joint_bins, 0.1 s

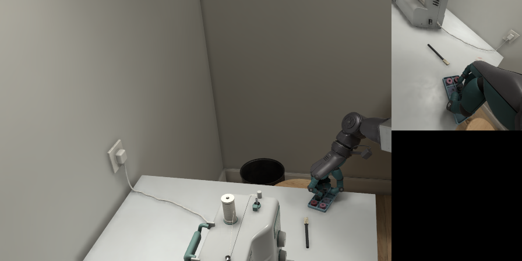R joints 83 80 43 38 -74 -69, 235 -500 27, 5 17 -98, 95 -32 0, 11, tips 17 27 104, 17 68 105, 6 37 87, -8 31 78, -18 32 70. Torso joints 562. Camera 940 294 897, -32 -81 -49, -88 44 -14

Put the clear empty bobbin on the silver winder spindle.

128 126 129 128 129 127 29 128 128 128 128 128 128 128 128 128 128 128 128 128 128 128 128
